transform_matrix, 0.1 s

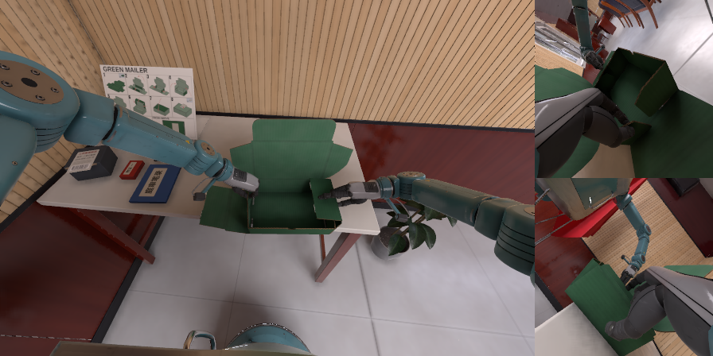R 507 -184 842, 10 66 -75, -15 75 64, 45, tips 15 11 124, 15 99 124, 6 44 74. L 523 85 838, 23 0 -97, -2 100 0, 0, tips 17 -41 123, 18 -53 124, 7 -45 62. Base. Head 3 49. Camera 146 4 1358, 66 3 -75, 5 -100 0
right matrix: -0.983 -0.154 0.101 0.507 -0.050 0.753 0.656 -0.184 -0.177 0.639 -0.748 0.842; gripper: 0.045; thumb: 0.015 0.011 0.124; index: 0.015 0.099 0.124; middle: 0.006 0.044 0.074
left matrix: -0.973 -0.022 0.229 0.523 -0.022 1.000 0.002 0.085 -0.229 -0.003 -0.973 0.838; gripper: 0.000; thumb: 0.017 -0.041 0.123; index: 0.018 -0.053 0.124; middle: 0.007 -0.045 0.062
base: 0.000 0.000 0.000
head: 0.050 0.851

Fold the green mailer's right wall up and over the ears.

right matrix: -0.983 -0.150 0.102 0.508 -0.050 0.767 0.640 -0.192 -0.174 0.624 -0.762 0.835; gripper: 0.030; index: 0.017 0.074 0.125
left matrix: -0.973 -0.023 0.228 0.524 -0.023 1.000 0.005 0.086 -0.229 0.000 -0.974 0.835; thumb: 0.022 -0.057 0.116; index: 0.020 -0.035 0.115
head: 0.049 0.850
